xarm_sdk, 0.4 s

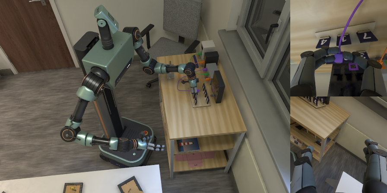R 447 -247 142, 61 62 -49, 79 -47 38, 126, tips 0 -75 146, 12 74 147, -12 74 147. L 535 290 89, 25 3 -97, -27 96 -4, 11, tips 0 17 130, 12 -7 130, -12 -15 131. Base. Camera 813 -938 1558, -32 55 -77, 90 42 -8
right.set_servo_cartesian([446.7, -247.1, 141.9, 142.1, -51.3, 90.5])
right.set_gripper_position(850)
right.move_thumb(0.0, -74.9, 145.6)
right.move_index(11.5, 73.6, 146.7)
right.move_middle(-11.5, 73.6, 146.7)
left.set_servo_cartesian([535.1, 290.3, 89.1, -177.8, 14.3, -164.0])
left.set_gripper_position(73)
left.move_thumb(0.0, 17.2, 129.8)
left.move_index(11.5, -6.8, 130.5)
left.move_middle(-11.5, -14.8, 130.8)
base.move(0.0, 0.0, 0.0)

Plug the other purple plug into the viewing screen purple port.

right.set_servo_cartesian([446.7, -247.1, 141.7, 142.1, -51.3, 90.5])
left.set_servo_cartesian([560.6, 347.5, 84.8, -179.4, 4.7, -152.4])
left.set_gripper_position(0)
left.move_thumb(0.0, -3.9, 115.5)
left.move_index(11.5, 10.0, 120.0)
left.move_middle(-11.5, 3.0, 121.3)
base.move(0.1, 0.0, 0.0)
